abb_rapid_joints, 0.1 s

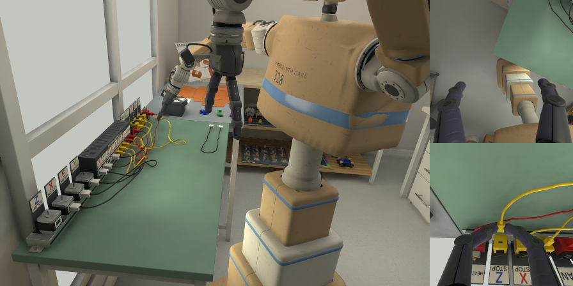R joints 70 89 -108 78 -27 -1 19, 319 -697 54, 39 -19 -90, 44 90 0, 8, tips 0 -13 146, 0 11 146. L joints 140 13 -119 97 -68 45 -100, 377 161 363, 0 0 -100, 0 -100 0, 126, tips 0 75 146, 0 -74 147. Torso joints 555. Base. Camera 623 712 583, -36 -84 -42, -93 37 5
T_ROB_R: MoveAbsJ [69.9,89.0,-108.0,77.9,-27.2,-1.2,18.9], vmax, fine, tool0;
T_ROB_R: g_MoveTo 7.6;
T_ROB_R: Set_thumb [0.0,-13.0,145.5];
T_ROB_R: Set_index [0.0,11.3,146.1];
T_ROB_L: MoveAbsJ [140.0,13.4,-119.4,97.1,-68.4,45.4,-100.2], vmax, fine, tool0;
T_ROB_L: g_MoveTo 126.1;
T_ROB_L: Set_thumb [0.0,74.6,146.0];
T_ROB_L: Set_index [0.0,-74.0,146.6];
Set_torso [555.5];
Set_base [0.0,0.0,0.0];

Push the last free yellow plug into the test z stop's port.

T_ROB_R: MoveAbsJ [69.5,87.0,-107.7,73.5,-25.6,2.1,19.0], vmax, fine, tool0;
T_ROB_R: g_MoveTo 0.0;
T_ROB_R: Set_thumb [0.0,5.4,137.0];
T_ROB_R: Set_index [0.0,-16.2,130.9];
T_ROB_L: MoveAbsJ [140.0,13.4,-119.5,97.1,-68.4,45.4,-100.2], vmax, fine, tool0;
